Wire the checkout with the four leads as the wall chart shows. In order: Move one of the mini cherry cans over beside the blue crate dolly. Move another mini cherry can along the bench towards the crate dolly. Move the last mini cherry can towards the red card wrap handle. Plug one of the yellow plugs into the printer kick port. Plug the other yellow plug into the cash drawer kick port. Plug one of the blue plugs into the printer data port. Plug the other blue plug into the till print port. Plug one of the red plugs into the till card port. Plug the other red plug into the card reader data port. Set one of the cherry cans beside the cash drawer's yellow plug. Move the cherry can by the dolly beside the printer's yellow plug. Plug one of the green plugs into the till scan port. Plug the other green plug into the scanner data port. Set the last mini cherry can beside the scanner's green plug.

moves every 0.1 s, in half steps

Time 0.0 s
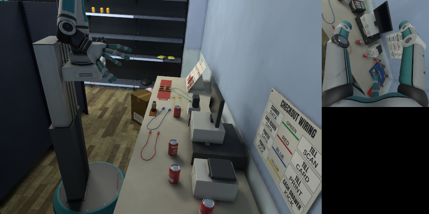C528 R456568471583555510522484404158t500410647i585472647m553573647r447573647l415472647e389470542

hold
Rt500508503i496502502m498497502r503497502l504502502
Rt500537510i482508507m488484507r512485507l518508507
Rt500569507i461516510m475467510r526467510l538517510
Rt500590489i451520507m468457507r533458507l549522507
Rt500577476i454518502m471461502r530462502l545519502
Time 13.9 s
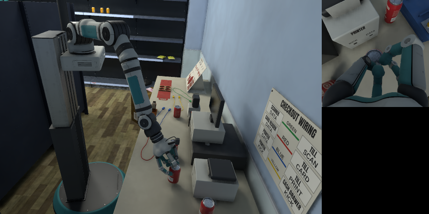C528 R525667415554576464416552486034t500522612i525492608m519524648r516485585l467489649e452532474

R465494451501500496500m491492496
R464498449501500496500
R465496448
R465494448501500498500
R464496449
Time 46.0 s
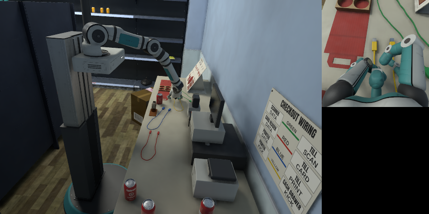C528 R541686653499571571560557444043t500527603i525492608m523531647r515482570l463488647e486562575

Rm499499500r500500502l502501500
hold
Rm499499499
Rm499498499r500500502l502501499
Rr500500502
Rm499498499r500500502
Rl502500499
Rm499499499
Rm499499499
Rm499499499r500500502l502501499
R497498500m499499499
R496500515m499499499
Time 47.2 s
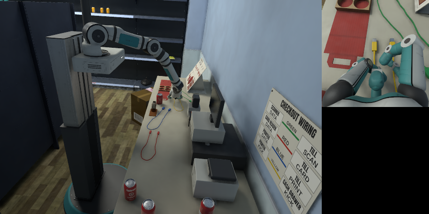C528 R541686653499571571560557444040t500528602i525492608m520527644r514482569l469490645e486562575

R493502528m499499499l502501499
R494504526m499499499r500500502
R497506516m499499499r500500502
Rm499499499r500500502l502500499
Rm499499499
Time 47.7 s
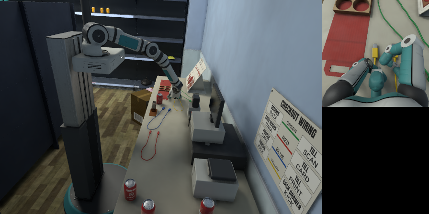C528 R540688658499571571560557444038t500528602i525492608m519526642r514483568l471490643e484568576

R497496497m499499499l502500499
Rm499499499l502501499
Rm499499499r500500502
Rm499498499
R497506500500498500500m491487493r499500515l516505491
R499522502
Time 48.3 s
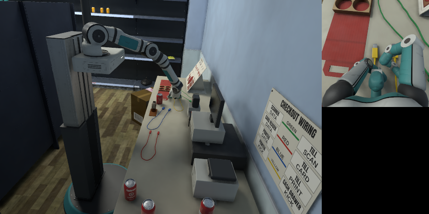C528 R540690659498571571560557444033t500528603i525492608m513518638r514482569l480493638e484569576

R497528500m492489494r499500515l515505492
R496518499m492491495r499500516l512504494
R494514498m490493496l510507494
Rm487496496r498501516l509509494
Rm485498496r498501516l508511493
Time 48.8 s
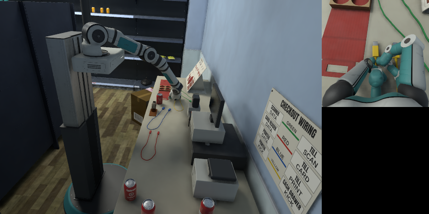C528 R541692659498571571560557444025t500528603i525492608m508505633r515481571l494495632e482575575

Rm485498494l508513492
hold
Rm486497493
Rr498501516
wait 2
R490506497
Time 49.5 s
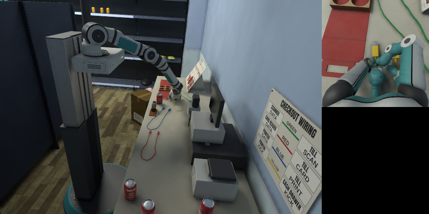C528 R541692659498571571560557444025t500527603i525492608m507506634r516480572l494497633e482575575

R487500494
R488492493
R491482492
R495466491
R498456490r498501516
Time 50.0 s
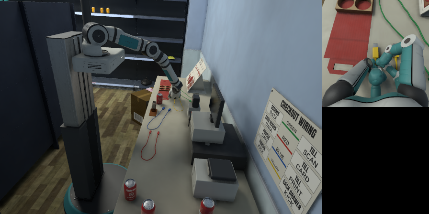C528 R540687658498571571560557444026t500527603i525492608m503510636r516480573l491501635e484567577

R498454490m488494492
R496462492m487494492
R497476495m487494492
Rm487494492l513505488
Rm487494492
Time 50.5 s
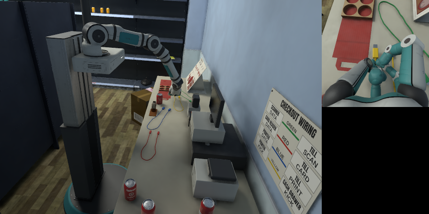C528 R539681657498571571560557444027t500527603i525492608m501511637r516479573l489503635e486557577

hold
hold
hold
hold
hold
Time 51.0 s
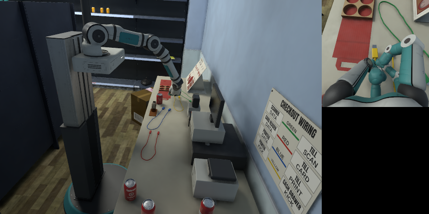C528 R539681657498571571560557444027t500527603i525492608m501511637r516479573l489503636e486557577

hold
hold
hold
R497496497
R498492493493506502500
R497488487486512504500
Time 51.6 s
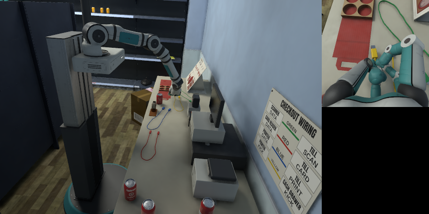C528 R540681656499572569559557442027t500527603i525492608m501511637r516479573l489503636e486556577

R497482482481518508500
R497480479476522507500
R498478477476524504500
R496478476477526502500
R496478473479526501500
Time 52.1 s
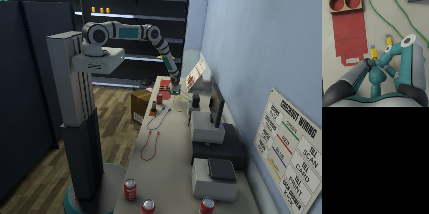C528 R540676651508584553542546422027t500527603i525492608m501511637r516479573l489503636e485542581

R496478473480528499500
R496478473481530495500
R494476472484530492500
R494476472486526491500
R494480472489526491500
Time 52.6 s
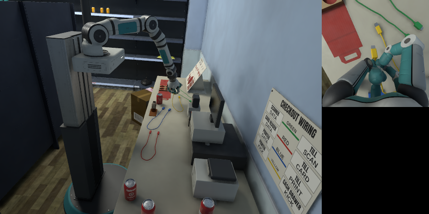C528 R540671644523591535521531407027t500527603i525492608m501511637r516479573l489503636e481530585

R494480472493528489500
R493478471497528487500
R492478465500530484500
R492478462501530483500
R492478462507528482500
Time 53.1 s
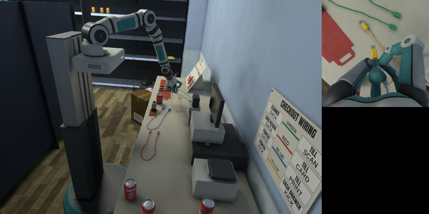C528 R540665636543587525499527404027t500527603i525492608m501511637r516479574l489503636e476521587

R495478465511526483500
R497480466514526483500
R498478467517526483500
R495478468520524485500
R495478468523522485500
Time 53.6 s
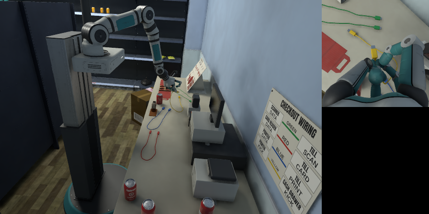C528 R540660628561576524482542411027t500527603i525492608m501511637r516479574l489503635e475517587

R497478469524518486500
R497480472525516489500
R498484477521514494500
R498490483515510497500
R498492490510504498500
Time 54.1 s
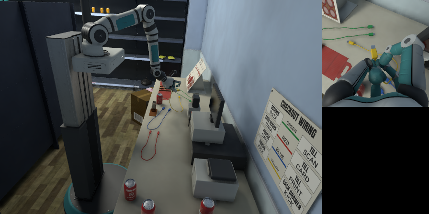C528 R540655622570566529475560424027t500527603i525492608m501511637r516479573l489503635e476516585

R497496495504502498500
hold
hold
B500499500
B500490500
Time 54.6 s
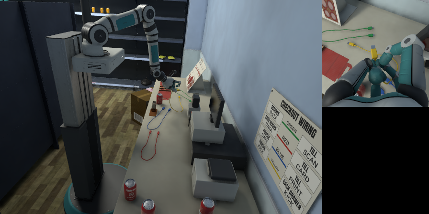C528 R540655621571564529474562426027t500527603i525492608m501511637r516479574l489503635e476516585

B500475500
B500460501
B500449501
B500445500
B500447500
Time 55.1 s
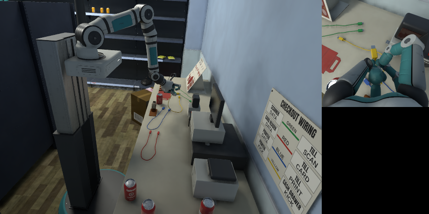C528 R538654599571564530474562426027t500527603i525492608m501512637r516479574l489503635e474515563

B500455501
B500467501
B500483500
hold
hold
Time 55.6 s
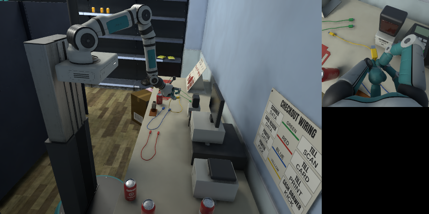C528 R537654584571564530475562426027t500527603i525492608m501512637r516479573l489503635e473516549

hold
hold
hold
hold
hold
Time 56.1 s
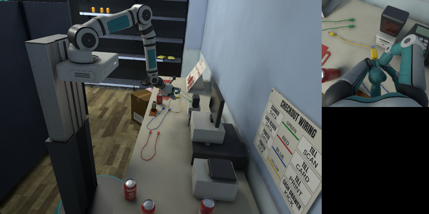C528 R537655585571564530475562426027t500527603i525492608m501512637r516479573l489503635e473516549

hold
hold
R497498495500502500500
R493504474500508503500
R489508450499516504500
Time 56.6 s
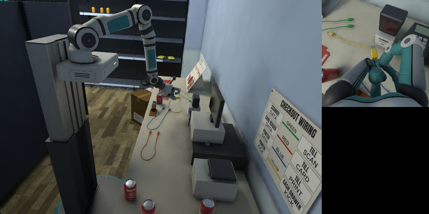C528 R536655583571565528472562426027t500527603i525492608m501512637r516479574l489503635e473516549

R489514431498522506500
R487516422498526509500
R486518416498528509500
R483518416498530506500
R485518418498530506500
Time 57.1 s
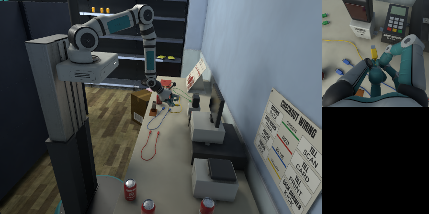C528 R533660562571570510451558435027t500527603i525492608m501512637r516479574l489503635e476516546

R485518418498530506500
R487518419496530505500
R485518420497530503500
R487516422497530503500
R487516422497530503500
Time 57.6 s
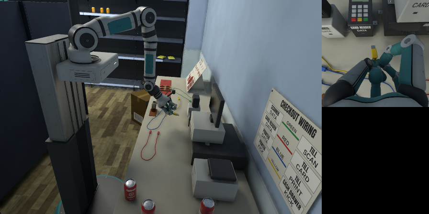C528 R530666540567573489433554450027t500527603i525492608m501512637r516479574l489503635e480519542

R487518425497530503500
R487518425499530502500
R487516427497530500500
R487516427497530500500
R489514429497530500500
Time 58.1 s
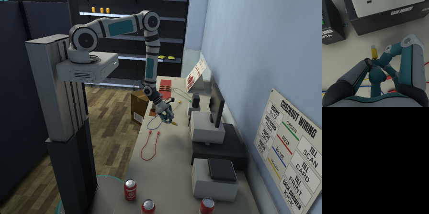C528 R527671520560574470420553470027t500527603i525492608m501512637r516479574l489503635e484523536

R489514429497530500500
R488516430498530499500
R486516432498530499500
R488514433500530497500
R489514434500530497500
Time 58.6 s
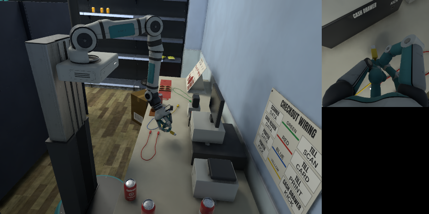C528 R524676501550573453416553493027t500527603i525492608m501512637r516479574l489503635e489528528

R491514436500530497500
R490514437500530497500
R490514437498530496500
R490514440498528496500
R490514443500526497500
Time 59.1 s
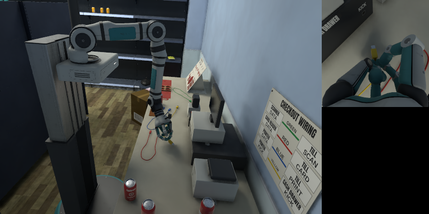C528 R521680484537571441418556516027t500527603i525492608m501512637r516479574l489503635e494534519

R492512450500524497500
R494518464500518497500
R494524479500512497500
R496528489
R498526496
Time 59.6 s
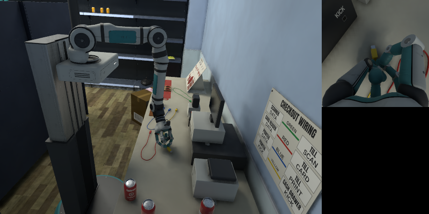C528 R520686475530571436423557527027t500527603i525492608m501512637r516479574l489503635e496540514

R498516499
hold
hold
hold
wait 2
Rm492496495l510503492
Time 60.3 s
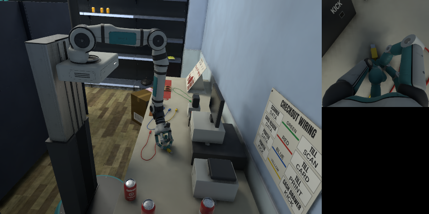C528 R520688475530571436423557527027t500527603i525492608m501511637r516479573l489503635e496542514

Rm505507500l492497499
Rm507505500l493495500
Rm509504500l494492500
Rm511507503r498502515l488491506
Rm512512507l485492508
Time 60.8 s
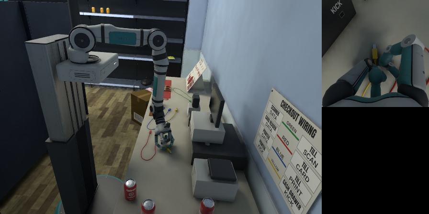C528 R520688475530571436423557527033t500527603i525492608m510517638r516479573l482495636e496542514

Rm512513507l484494507
Rm509510506l489496505
Rm507509504l493497504
Rm507511504l495498504
Rm507514504l495499504
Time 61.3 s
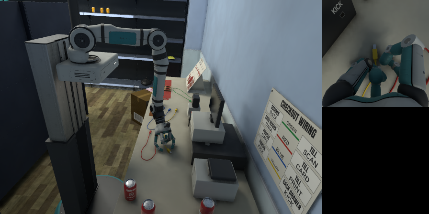C528 R520688475530571436423557527044t500527603i525492608m523528645r516479573l466488644e496542514

Rm505516503l494500503
Rm502517503l491501503
R496502499m499501500r499500502l498501500
R491500508l498501500
R485498519m499499500
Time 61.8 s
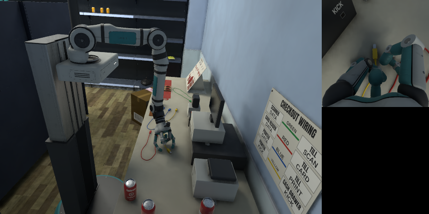C528 R520688476530571436423557527046t500527602i525492608m526531646r516479571l465487646e495542515

R485494521r500500502l498501500
R489492517r500500502
R494494508r500500502
R496498502
hold
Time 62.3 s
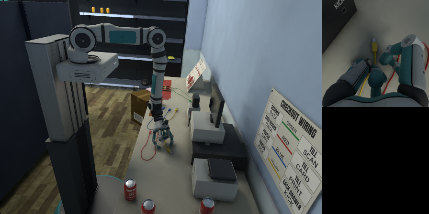C528 R517687480530571436423557527046t500528602i525492608m525531646r515480569l463488646e494541519

Rr500500502l501500500
Rr500500502
Rr500500502
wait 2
R520492491500498500500r499500516l499500501
R542486483500496500500r499500516
R552484478500494500500
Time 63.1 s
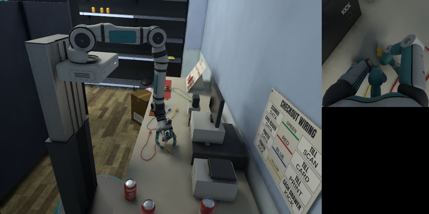C528 R523685478531571436422557526046t500528601i525492608m525531646r515479571l463488647e495540516

R549486478500492500500r499501516
R536496485
R522506492
R510510498500498500500
R509508502
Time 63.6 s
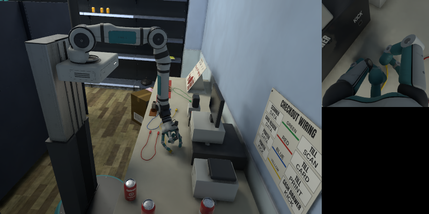C528 R531685476533571437421557523046t500528602i525492608m528528646r516479572l463488647e496540512

R510506503r498502515
R512504505
R513500506
R511496506
R506486502
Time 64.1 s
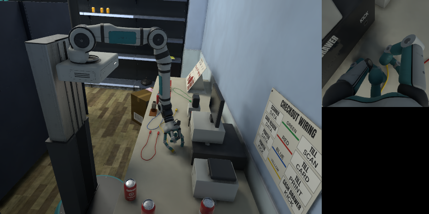C528 R534685477533571437421557522047t500528602i525492608m528529646r516479572l463488647e496541512

R500476500
R498482499r498502515
R498492499
hold
hold
R478504505r500500502
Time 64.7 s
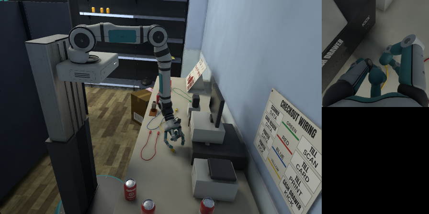C528 R535682477533571438421557523046t500528602i525492608m525531646r516479572l463488647e496538512

R454508512501502498500
R440512516r500500502
R442512514r500500502
R451512512r500500502
R465508508
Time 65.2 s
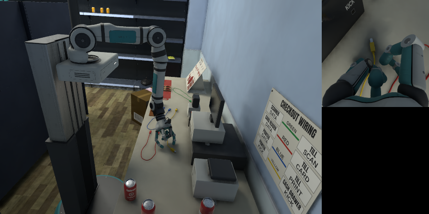C528 R521686482533571438422557523046t500528601i525492608m525531646r516479569l463488647e494539518

R482502503
R493500499500498500500r500500502
Rr500500502
Rr500500502
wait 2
R501498498500494500500r500500502
